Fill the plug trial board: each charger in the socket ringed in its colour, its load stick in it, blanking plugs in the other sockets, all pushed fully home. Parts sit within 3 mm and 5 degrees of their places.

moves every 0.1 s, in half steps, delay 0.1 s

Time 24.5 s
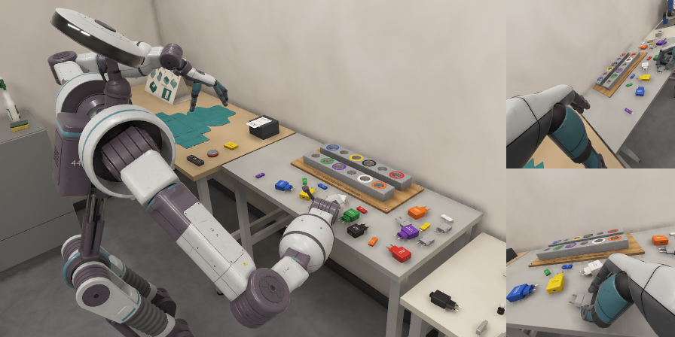C530 R539752592464571560586500551015t523532653i523582655m509554584e485705442 L437675691499600500404499473119t522514652i530370654m506370654e298622694

R504488503499500498500
R511472510496496495500t501516496i502485496m500500497
R523458520487492491500t501510498i501490498m500501497
R544446537474484483500t501509498i501491498
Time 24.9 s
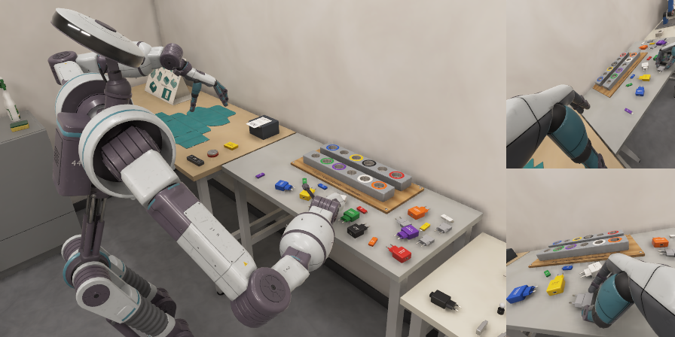C530 R541748593464573558585499552016t522532653i523582655m509554580e488703444 L437675691499600500404499473119t522514652i530370654m506370654e298622694

R560440553467476476500m500502499
R575438566462472471500t502511498i502489497
R577444570458470467500t502514497i502487497
R577448570459470464500t502516496i502485496e581444621
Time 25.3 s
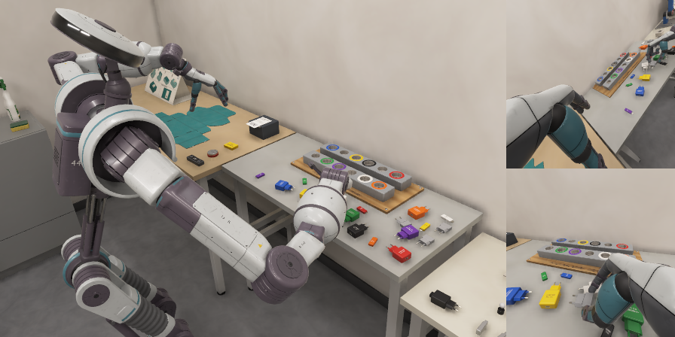C530 R551739601469587538577499564017t522532653i523583655m509556579e500698458 L437675691499600500404499473119t522514652i530370654m506370654e298622694

R576452568462468461500t502518496i502484496e571440619
R575456566464470457500t502519495i503482495e558442614
R573460567466470456500e547446610
R574462569468470455500e538446604
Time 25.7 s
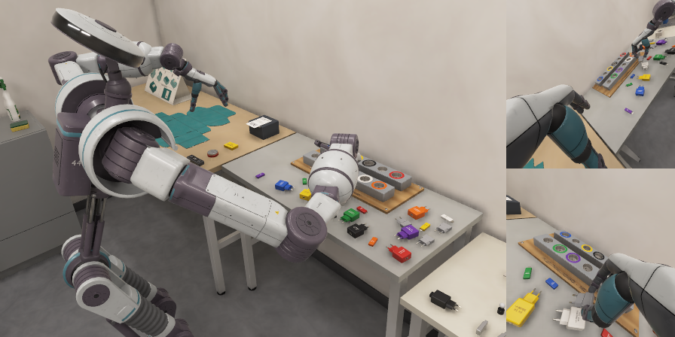C530 R570729615493600505559500581016t522533653i523583655m509556579e516684487 L437675691499600500404499473119t522514652i530370654m506370654e298622694

R573466567472470454500
R573468567474470450500
R573474565476468449500
R573482565480468448500
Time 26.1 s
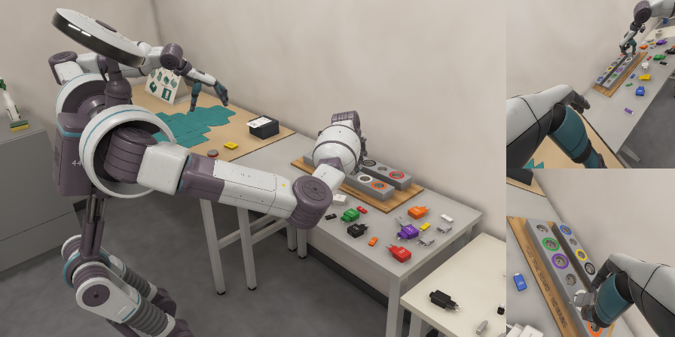C530 R584722626521597489543501590016t523533653i523583655m509556579e521676502 L437675691499600500404499473119t522514652i530370654m506370654e298622694

R572490564484470448500
R565504558488472450500e498486552
R559514550490474456500
R546528536495480465500
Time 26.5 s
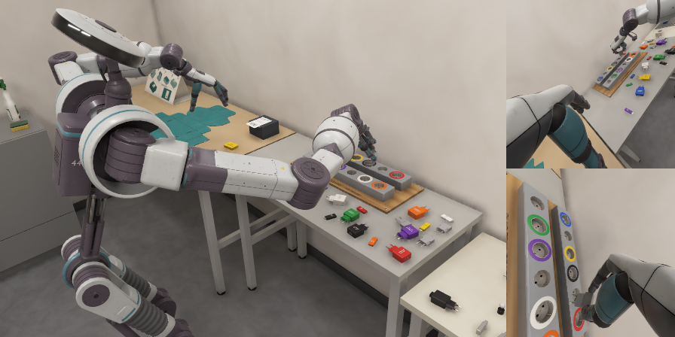C530 R600719639555582485524502597016t523533653i523583655m509556579e521671517 L437675691499600500404499473119t522514652i530370654m506370654e298622694

R529538524498486477500
R514536511500492487500
R505526506501496493500
R501516502t503515497i502484496
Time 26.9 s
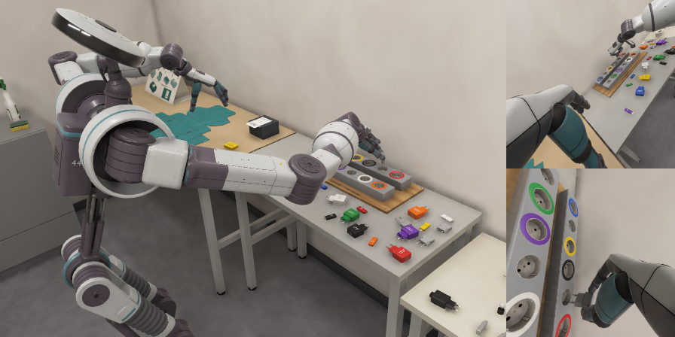C530 R608724645570571488514503599016t523533653i523583655m509556579e520673522 L437675691499600500404499473119t522514652i530370654m506370654e298622694

Rt502510498i501490497m500500499
Rt502508499i501492498
Ri501492498
hold
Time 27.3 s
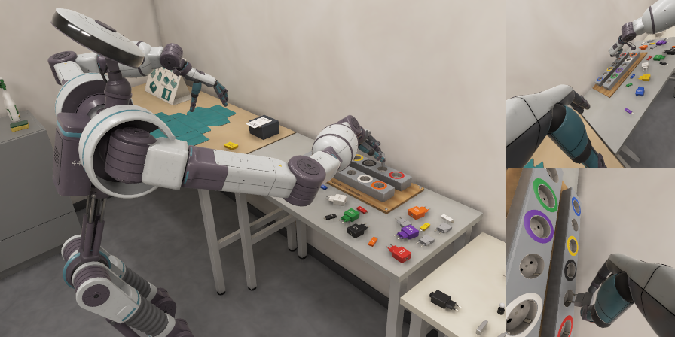C530 R608726645571570489514502599017t524532653i523583655m509556578e519674523 L437675691499600500404499473119t522514652i530370654m506370654e298622694

hold
R497506499
R497512499498498501500
R499522498
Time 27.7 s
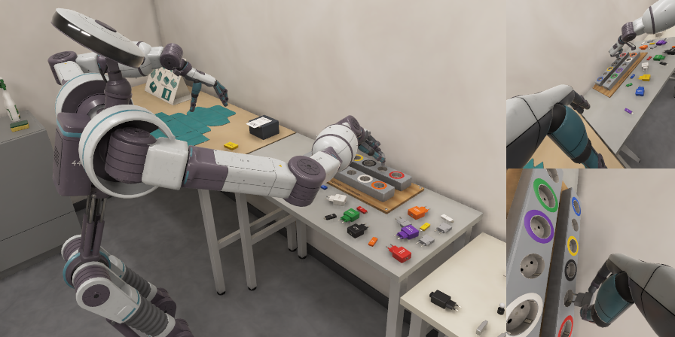C530 R608726645571570489514502599017t524532654i523583655m509556578e519674522 L437675691499600500404499473119t522514652i530370654m506370654e298622694

R500528500
R500530500
R500526500
R500518500
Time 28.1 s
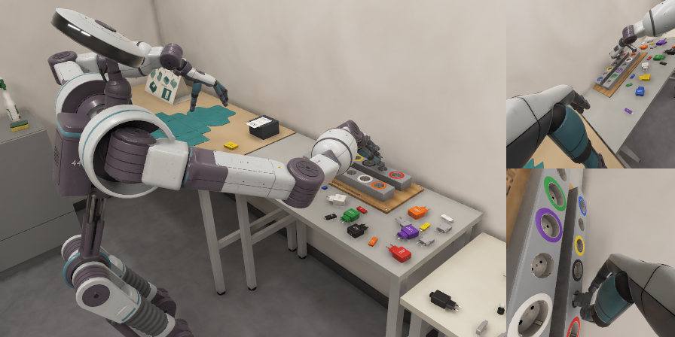C530 R608731645571570489513503599017t524532654i523583655m509556578e518676523 L437675691499600500404499473119t522514652i530370654m506370654e298622694

R498518501
Rt500511498i501490498m500500501
R500512500t501513497i502488497
Rt501515496i502486496
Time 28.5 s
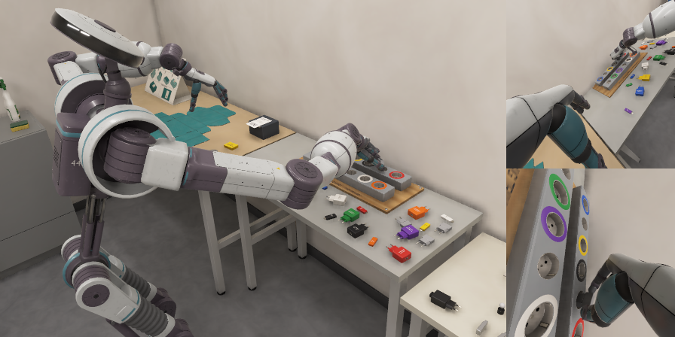C530 R608734645571570489513503599017t523532654i523583655m509556578e517677524 L436675691499600500404499473119t522514652i530370654m506370654e298622694

Rt501512497i501487497
Rt502514497i502486497
Rt502516496i503484496
Rt502517495i503482495
